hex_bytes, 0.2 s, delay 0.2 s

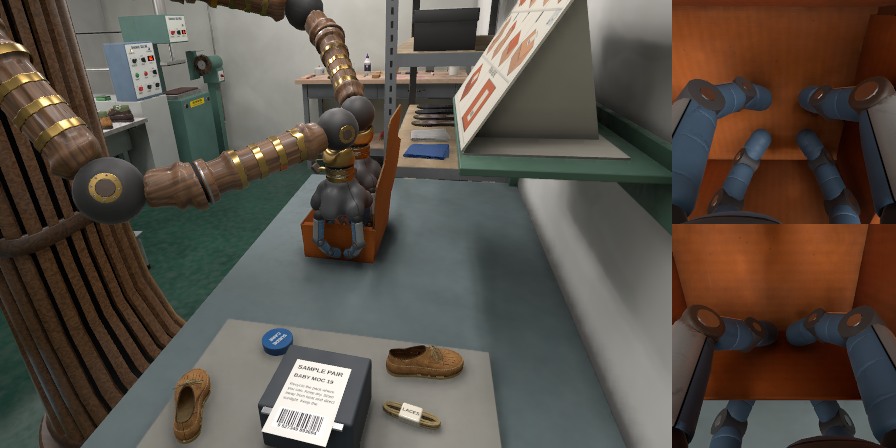R 3 472 833, 2 100 7, 51 5 -86, 19, tips 0 -22 174, 19 -3 172, -1 17 172, -19 -1 173. L 43 479 989, 0 100 0, -51 0 86, 45, tips 0 32 179, 30 2 179, 0 -32 179, -32 0 179. Base. Camera 500, -2 44 90, 100 4 0

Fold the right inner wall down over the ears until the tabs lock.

80F80C80F7C26F680AFED8008117F07FB7FE7F180C7F27F28078027F07F88186D5800800800D2C8007D68007DC8017FE7F3826800827800800800800800
